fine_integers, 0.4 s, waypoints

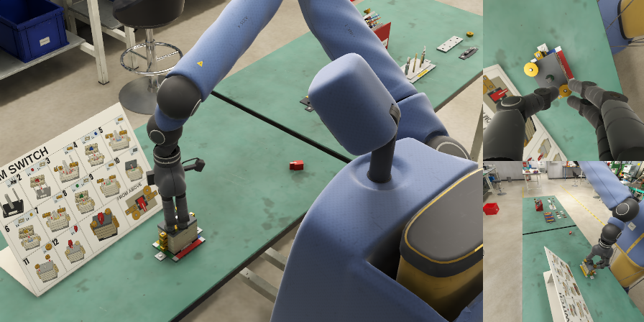R 517 127 113, 0 0 -100, -91 41 0, 13, tips 0 -19 176, 15 17 178, -15 17 178. Base. Camera -477 835 1236, 57 -54 -62, -69 -73 0
51672,12668,11260,17080,-26367,-77,1293,0,-1859,17634,1517,1655,17809,-1517,1712,17768,0,0,0

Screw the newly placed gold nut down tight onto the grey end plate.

51699,12910,11263,25822,-17975,-162,1216,0,-1810,17648,1517,1599,17712,-1517,1651,17760,4,2,7
